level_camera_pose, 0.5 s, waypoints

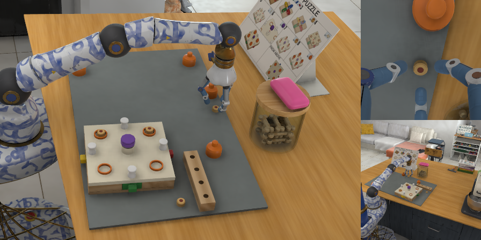R 216 1107 1423, 0 100 0, 98 0 -18, 44, tips 0 -30 147, 26 15 147, -26 15 146. Base. Camera 1152, 6 64 77, 100 -9 0
R554777606500600500598500482044t500500500i500500500m500500500 B500500500

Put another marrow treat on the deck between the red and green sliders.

R554781606500600500598500483025t500510500i491494500m508495500
